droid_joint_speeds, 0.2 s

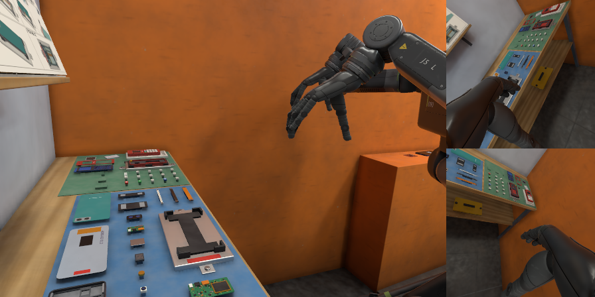R joints 86 28 -66 120 57 -108 79, 430 -62 236, 0 0 -100, 100 0 0, 96, tips 15 -12 123, 21 106 124, 4 106 125, -13 107 122, -28 104 102. L joints 44 62 -18 125 60 -96 39, 431 318 207, 0 0 -100, -100 0 0, 96, tips 15 12 123, 21 -106 124, 4 -106 125, -13 -107 122, -28 -104 102. Torso joints 287. Base. Camera 492 993 316, 22 -95 -23, -97 -23 3

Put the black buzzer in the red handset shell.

[0.00, 0.00, 0.00, 0.01, 0.00, 0.00, 0.00, 0.00, 0.000, 0.000, 0.000, 0.000, 0.000, 0.000, 0.000, 0.000, 0.000, 0.000, 0.000, 0.000, 0.000, 0.000, 0.000, 0.00, 0.00, 0.00, 0.01, 0.00, 0.00, 0.00, 0.00, 0.000, 0.000, 0.000, 0.000, 0.000, 0.000, 0.000, 0.000, 0.000, 0.000, 0.000, 0.000, 0.000, 0.000, 0.000, 0.000, 0.245, 0.053, 0.32]
